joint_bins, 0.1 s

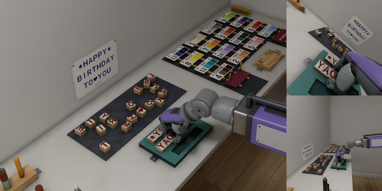R joints -12 84 22 -3 -47 6, 648 133 832, 0 0 -100, 99 13 0, 11, tips 16 24 122, 16 66 123, 7 33 70, -8 29 64, -18 31 56. Torso joints 584. Base. Camera 38 776 1743, 58 -51 -64, -67 -74 -2

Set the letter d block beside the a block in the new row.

128 128 128 128 128 128 39 128 126 128 128 130 128 128 128 128 128 128 128 128 128 128 128 128 128 128
